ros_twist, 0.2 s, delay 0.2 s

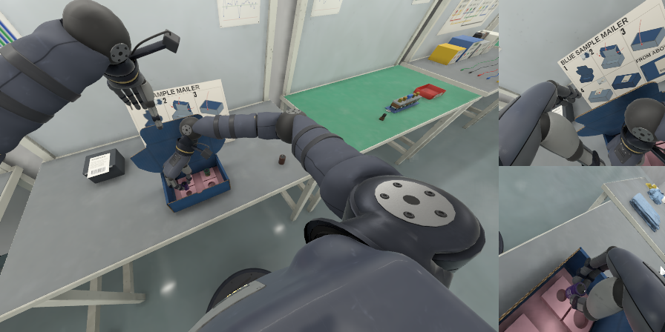R 533 -28 887, -1 0 -100, -17 98 0, 14, tips 15 31 124, 24 60 125, 6 60 126, -10 43 56, -22 42 51. L 587 -45 1156, 0 0 -100, -100 0 0, 96, tips 15 12 123, 21 -106 124, 4 -106 125, -13 -107 122, -28 -104 102. Base. Camera 113 -42 1420, 52 -35 -78, -56 -83 0

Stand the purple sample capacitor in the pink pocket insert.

right_twist: {linear: {x: -0.002, y: 0.003, z: -0.050}, angular: {x: 0.00, y: 0.00, z: 0.00}}
right_gripper: {position: 0.000}
right_thumb: {thumb_x: 0.000, thumb_y: 0.000, thumb_z: 0.000}
right_index: {index_x: 0.000, index_y: 0.000, index_z: 0.000}
right_middle: {middle_x: 0.000, middle_y: 0.000, middle_z: 0.000}
right_ring: {ring_x: 0.000, ring_y: 0.000, ring_z: 0.000}
right_little: {little_x: 0.000, little_y: 0.000, little_z: 0.000}
left_twist: {linear: {x: 0.000, y: 0.000, z: 0.000}, angular: {x: 0.00, y: 0.00, z: 0.00}}
left_gripper: {position: 0.096}
left_thumb: {thumb_x: 0.000, thumb_y: 0.000, thumb_z: 0.000}
left_index: {index_x: 0.000, index_y: 0.000, index_z: 0.000}
left_middle: {middle_x: 0.000, middle_y: 0.000, middle_z: 0.000}
left_ring: {ring_x: 0.000, ring_y: 0.000, ring_z: 0.000}
left_little: {little_x: 0.000, little_y: 0.000, little_z: 0.000}
cmd_vel: {linear: {x: 0.000, y: 0.000}, angular: {z: 0.00}}
